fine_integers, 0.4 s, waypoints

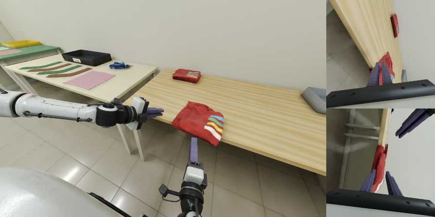R 445 25 21, 98 17 -10, 10 2 100, 38. L 520 216 76, 81 -34 -48, 44 -18 88, 9. Base. Head 24 40. Camera 148 35 448, 70 31 -64, 41 -91 0
44484,2507,2056,11918,14120,12791,3779,51956,21621,7621,17880,11868,7065,915,0,0,0,4196,6997

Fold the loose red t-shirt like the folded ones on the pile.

44444,6046,2270,11906,14135,12823,4079,54700,22181,8682,18540,11870,6541,957,6,0,0,4191,6999
